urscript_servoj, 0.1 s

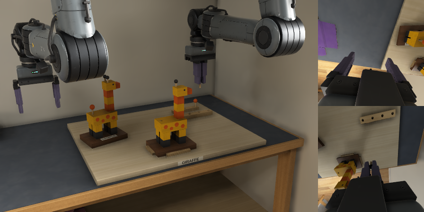R joints -21 1 -1 119 -1 -99 2, 304 -242 215, -2 -1 -100, 0 -100 1, 10. L joints -18 -3 10 114 1 -96 -12, 320 300 200, 0 0 -100, 0 -100 0, 94. Torso joints 771. Base. Camera -707 356 522, 87 -38 -33, -40 -91 -2
servoj([-0.3731, 0.0107, -0.0171, 2.0749, -0.0203, -1.7201, 0.0372]) # right
rq_move(229) # right
servoj([-0.3153, -0.0547, 0.1727, 1.9947, 0.0251, -1.6758, -0.2060]) # left
rq_move(0) # left
set_torso([0.771])
set_base([0.000, 0.000, 0.0000])

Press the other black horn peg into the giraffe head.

servoj([-0.4558, 0.0628, -0.1350, 2.2153, -0.0172, -1.7910, 0.1619]) # right
rq_move(255) # right
servoj([-0.3164, -0.0541, 0.1718, 1.9955, 0.0252, -1.6749, -0.2051]) # left
set_base([0.000, 0.000, -0.0002])
